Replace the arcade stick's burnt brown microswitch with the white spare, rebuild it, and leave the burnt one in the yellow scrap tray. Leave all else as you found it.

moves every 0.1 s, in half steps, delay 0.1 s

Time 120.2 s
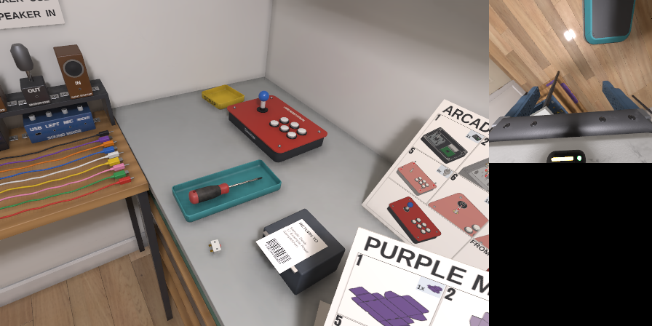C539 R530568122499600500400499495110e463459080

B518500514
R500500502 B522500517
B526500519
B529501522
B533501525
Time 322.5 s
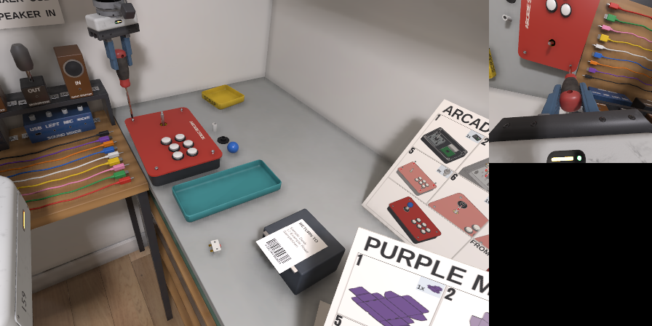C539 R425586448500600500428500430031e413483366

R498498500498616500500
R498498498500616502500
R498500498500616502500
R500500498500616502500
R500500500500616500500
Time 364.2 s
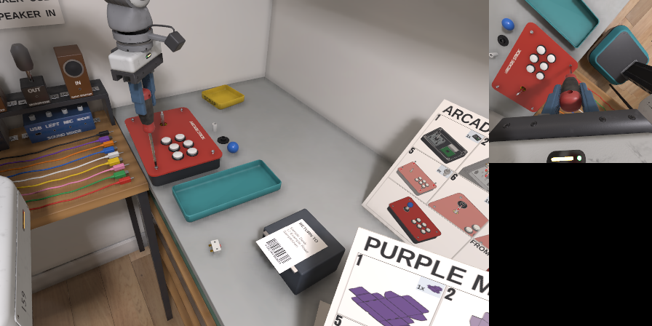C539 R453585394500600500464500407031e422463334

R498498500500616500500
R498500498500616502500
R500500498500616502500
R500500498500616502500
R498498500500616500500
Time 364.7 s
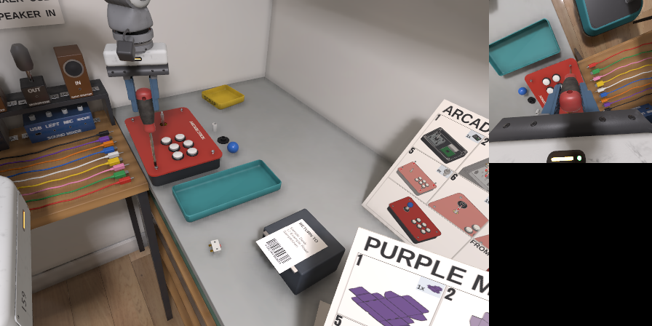C539 R453586394500600500403500478031e422463334

R498498500500616500500
R498498500500616500500
R498500500502616502500
R500500500502616502500
R500500500500616502500
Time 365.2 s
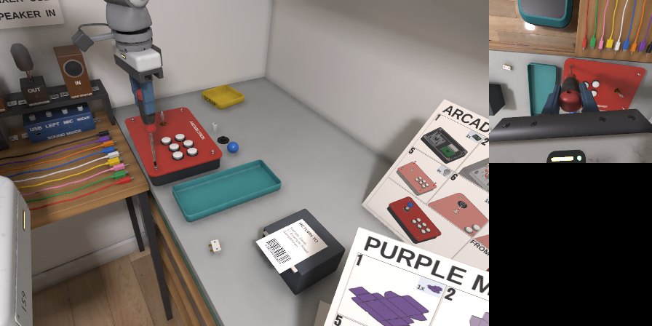C539 R453585394500600500443500582031e422463333

R500498502500616500500
R498498502500616500500
R498498500500616500500
R500502500500608500500
R500508500500568500500
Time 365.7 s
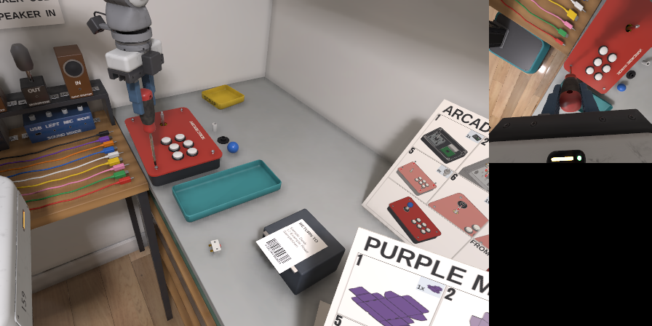C539 R453585394500600500546500589031e422463334

R500512500500516500500
R500508500500456500500
R500502500500410500500
R500502500500388500500
R500502500500384500500
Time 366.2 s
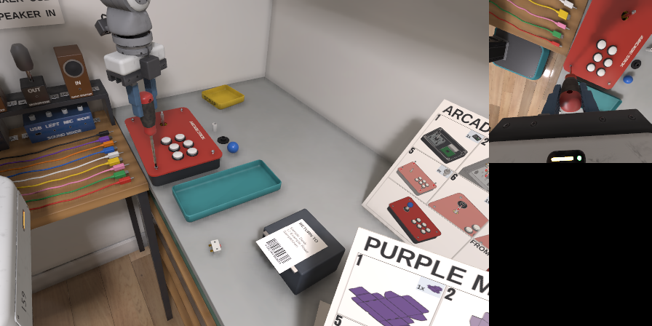C539 R453587394500600500542500591031e422463335

R500502498500384500500
R500502498500384500500
R500502500500384500500
R500502500498384500500
R500502500498384500500
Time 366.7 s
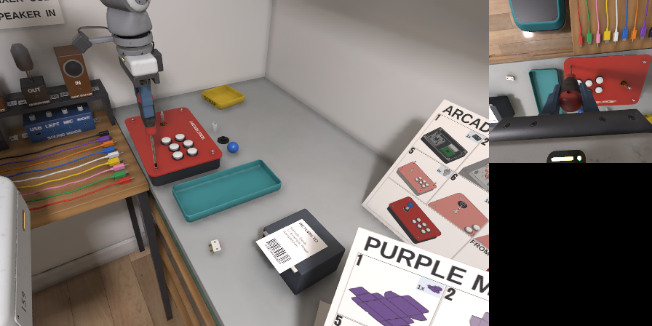C539 R453587394500600500440500580031e422463334

R500502500500384500500
R500502500500384500500
R500502500498384500500
R500502500498384500500
R500502500498384500500
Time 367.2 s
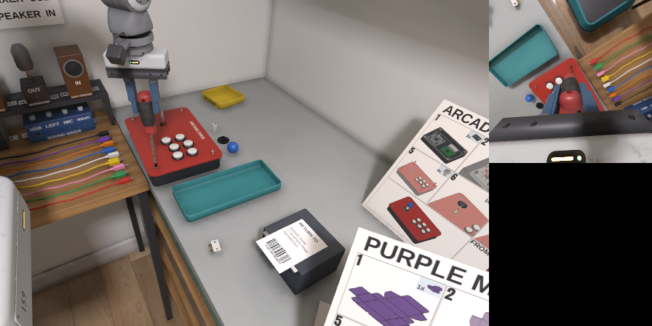C539 R453587394500600501400500495031e422463334

R500502500500384500500
R500502500498382498500
R498502500498382498500
R500502500498384498500
R500502500500384500500
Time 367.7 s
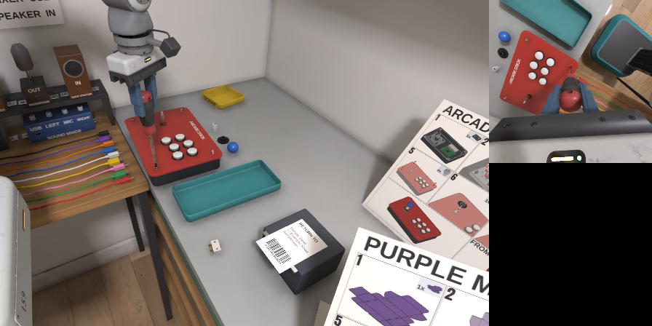C539 R453587395500600500468500405031e422463335

R500502500500384500500
R498502500498384498500
R498502500498392498500
R500502500500432500500
R500502500500474500500
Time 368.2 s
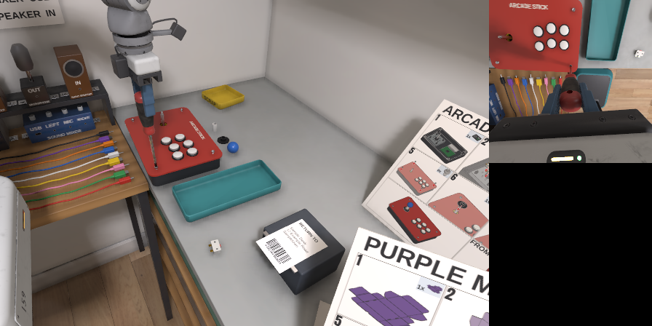C539 R453587395500600500567500425031e422463335

R500502500
hold
R500500500
R500494500
R500488500500510500500
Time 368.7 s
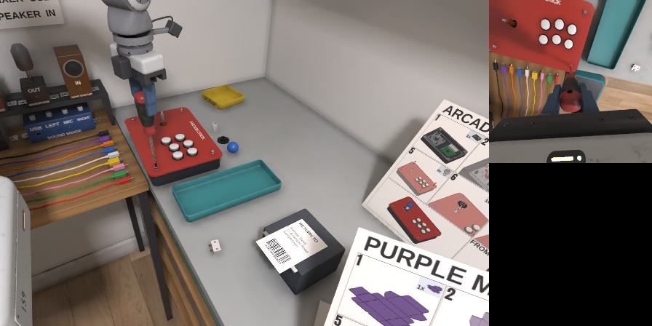C539 R453587395500600500575500434031e422463335

R500488500500550500500
R502496498500592500500
R502500498500612502500
R500500498500614502500
R500498498500616500500
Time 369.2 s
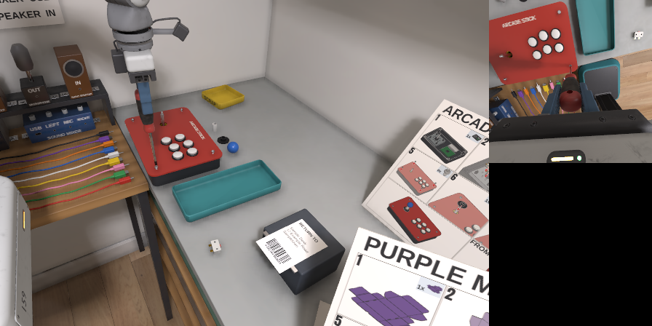C539 R453585395500600500527500404031e422463334

R500498500500616500500
R500500500500616500500
R500500498500616502500
R498500498500616502500
R498498498500616500500
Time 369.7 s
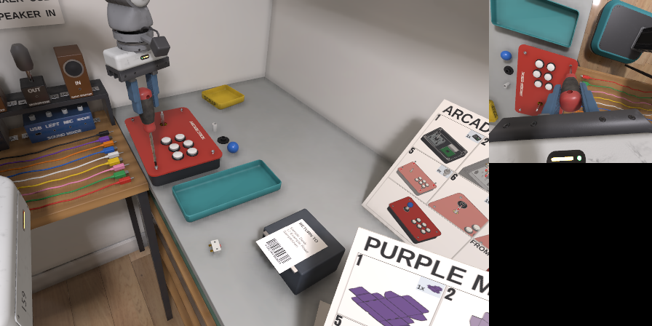C539 R453585394500600500428500431031e422463334

R498498498500616500500
R500500500500616502500
R500500500500616502500
R500500500500616500500
R498498500502616500500
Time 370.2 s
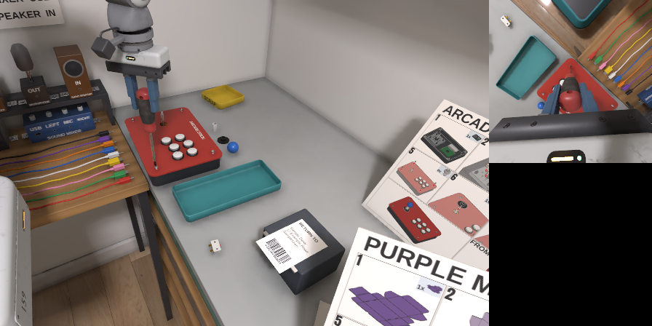C539 R453585394500600500405500531031e422463334

R498498500502616500500
R500500500500616502500
R500500500500616502500
R498500500500616500500
R498498500500614500500
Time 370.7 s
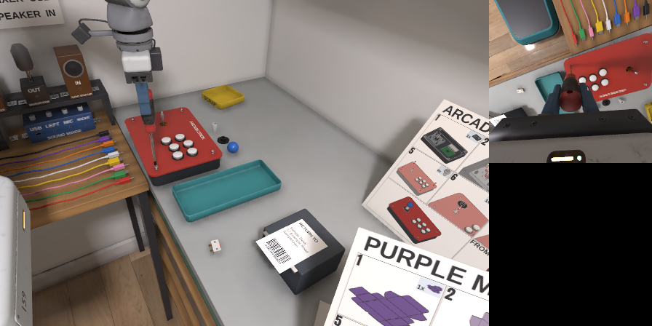C539 R453585394500600500473500596031e422463334

R500498502500616500500
R500500502502608500500
R500508500502568500500
R500512500500516500500
R500508500500456500500
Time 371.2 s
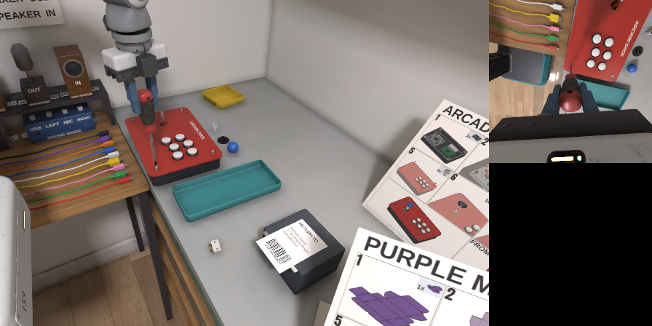C539 R453586394500600500569500572031e422463334

R500502500500410500500
R498502500500388500500
R500502500500384500500
R500502500500382500500
R500502498500382500500
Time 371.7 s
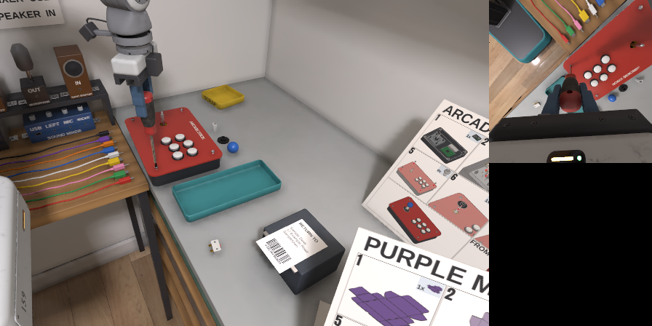C539 R453587394500600500501500600031e422463334

R500502500500384500500
R500502500498384500500
R500502500498382500500
R500502500500382500500
R500502500500384500500
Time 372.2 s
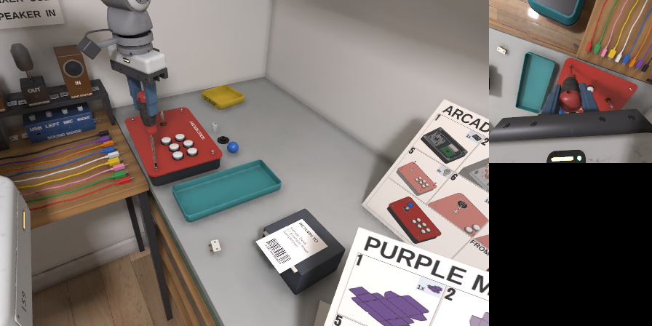C539 R453587394500600500412500548031e422463334

R500502500498384500500
R500502500498382500500
R500502500500382500500
R500502500500384500500
R500502500498384498500
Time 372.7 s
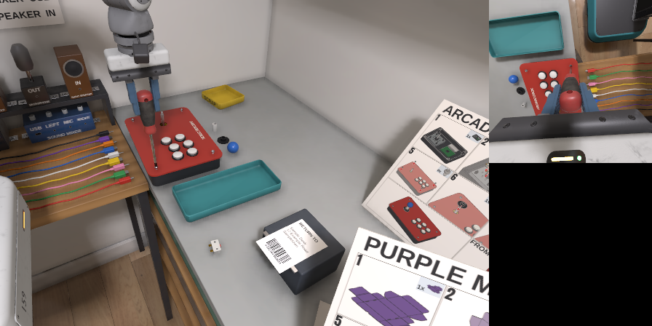C539 R453587394500600500417500445031e422463334

R500502500498382498500
R498502500500382498500
R498502500500384500500
R500502500498384500500
R500502500498382498500
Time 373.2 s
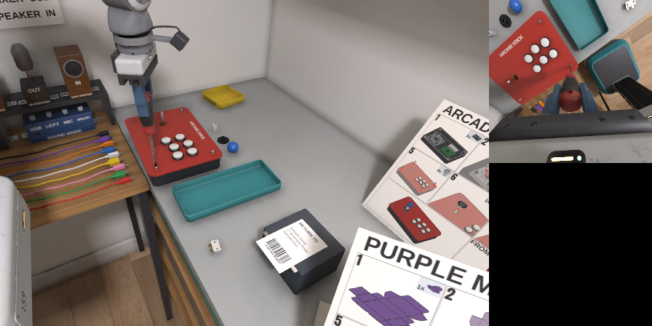C539 R453587395500600501510501400031e422463334

R498502500500390498500
R498502500500432500500
R500502500500474500500
hold
hold
